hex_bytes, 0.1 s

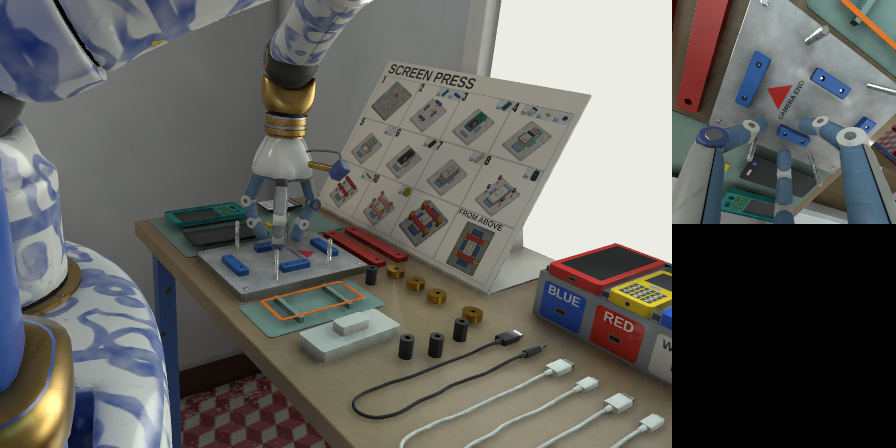R -65 327 824, -3 100 -3, -83 -5 -56, 41, tips 0 -30 147, 24 14 147, -24 14 146. Base. Camera 359, 2 35 94, 100 -6 0

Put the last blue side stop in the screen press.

7E380B748800800800B75800800800800800800800800800800800800
